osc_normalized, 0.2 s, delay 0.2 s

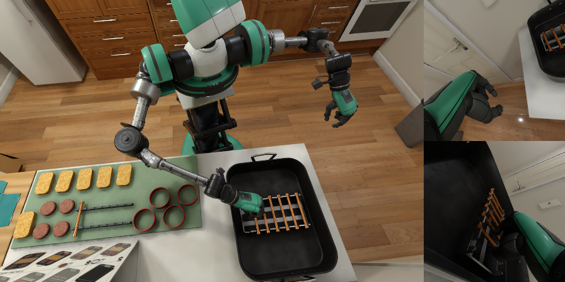R 643 -47 45, 50 7 -86, 24 95 21, 6, tips 15 31 125, 16 62 126, 7 43 73, -10 41 65, -21 39 59. L 467 350 202, 0 0 -100, -98 -18 0, 10, tips 15 -29 124, 15 -64 125, 7 -44 74, -10 -40 66, -21 -39 59. Base. Camera 731 -235 846, -48 17 -86, 37 93 -2

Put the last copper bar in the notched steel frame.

[-0.002, -0.008, 0.144, 0.000, 0.000, 0.000, 0.87, 0.000, 0.000, 0.000, 0.000, 0.000, 0.000, 0.000, 0.000, 0.000, 0.000, 0.000, 0.000, 0.000, 0.000, 0.000, 0.000, 0.000, 0.000, 0.000, 0.000, 0.000, 0.78, 0.000, 0.000, 0.000, 0.000, 0.000, 0.000, 0.000, 0.000, 0.000, 0.000, 0.000, 0.000, 0.000, 0.000, 0.000, 0.000, 0.000, 0.000]
